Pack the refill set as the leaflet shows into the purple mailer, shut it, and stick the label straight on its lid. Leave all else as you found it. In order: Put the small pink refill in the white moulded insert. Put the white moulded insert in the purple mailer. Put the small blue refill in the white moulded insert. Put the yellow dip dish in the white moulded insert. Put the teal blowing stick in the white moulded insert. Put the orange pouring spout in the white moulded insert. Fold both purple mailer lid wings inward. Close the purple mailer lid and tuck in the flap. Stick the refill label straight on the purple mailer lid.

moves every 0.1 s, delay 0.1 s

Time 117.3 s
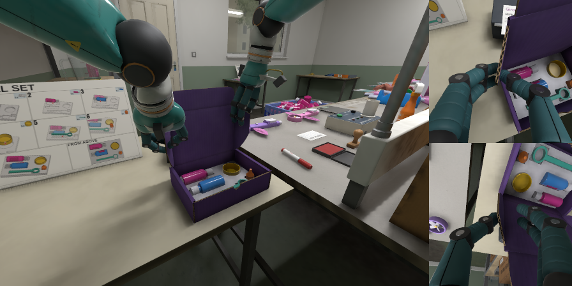C525 R527534376485598512438500421025t500491646i512533651m488534651e571451309 L477544344489579560598500518000t500505645i512493646m488490647e435460266 E480525

Ri500521497m500520497
Ri500517497m500517497
Ri500513498m500514497
Ri500509498m500510498 L501500500500499500500
R499500497499498500500i500507499m500507499 L503501500501493501500
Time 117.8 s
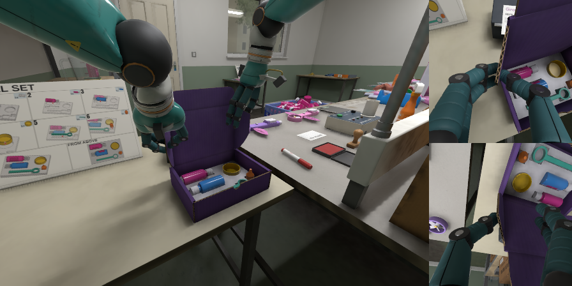C525 R527534376485598512438500421055t500491646i512563649m488564648e571451309 L477543344489579560598500518000t500505645i512493646m488490647e435460266 E480525

R499501494499496500500i500506499m500506499 L506501500502486501500
R499501492499495499500i500505499m500504499 L508501499503483501500
R499501491498494499500 L509502499504482502500
R499502490498493499500 L508502499505483503500
R500503489499492499500 L509503498506484503500
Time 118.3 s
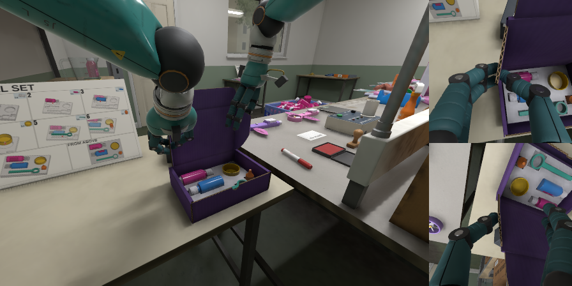C525 R527534373486599509444499417065t500490646i512571647m488573647e572450308 L479544344473576559592502540000t500505645i512492646m488491646e445463268 E480525

R500503487499491499500 L509504498508484503500
R501504486499491499500 L509505497510485503500
R501505486500490499500 L509506496511486504500
R502506488500490499500 L508506495511488504500
R501505492500493499500 L505504497507493503500
